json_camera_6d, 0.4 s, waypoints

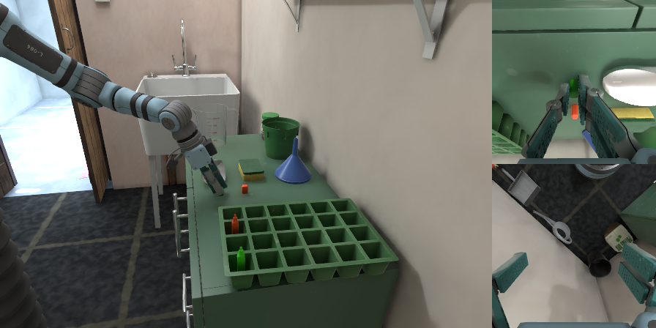R -362 192 100, -1 90 44, 56 -36 75, 120. L -77 64 871, 41 78 47, -18 -44 88, 12. Camera 472, 1 -90 -44
{"right": {"position": [-0.362, 0.192, 0.100], "rotation": [-0.828, -0.257, 0.499, 0.561, -0.360, 0.745], "gripper": 0.120}, "left": {"position": [-0.077, 0.064, 0.871], "rotation": [-0.896, 0.442, 0.037, -0.181, -0.440, 0.880], "gripper": 0.012}}

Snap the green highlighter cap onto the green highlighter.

{"right": {"position": [-0.362, 0.192, 0.100], "rotation": [-0.828, -0.256, 0.499, 0.561, -0.361, 0.745], "gripper": 0.120}, "left": {"position": [-0.073, -0.014, 0.818], "rotation": [-0.896, 0.442, 0.042, -0.175, -0.438, 0.882], "gripper": 0.000}}
